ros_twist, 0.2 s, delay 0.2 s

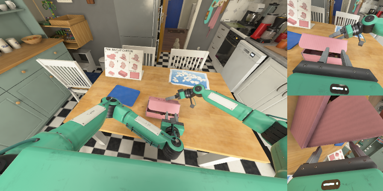R 627 -143 112, 9 81 -58, -65 49 59, 95. L 442 -127 177, 94 -11 -31, -12 -99 -1, 40. Base. Head 6 49. Camera 133 5 689, 65 7 -75, 11 -99 0

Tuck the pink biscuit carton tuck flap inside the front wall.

right_twist: {linear: {x: 0.000, y: 0.000, z: 0.000}, angular: {x: 0.00, y: 0.00, z: 0.00}}
right_gripper: {position: 0.095}
left_twist: {linear: {x: 0.001, y: -0.004, z: 0.001}, angular: {x: 0.00, y: 0.00, z: 0.00}}
left_gripper: {position: 0.040}
cmd_vel: {linear: {x: 0.000, y: 0.000}, angular: {z: 0.00}}
head: {pan: 0.00, tilt: 0.00}
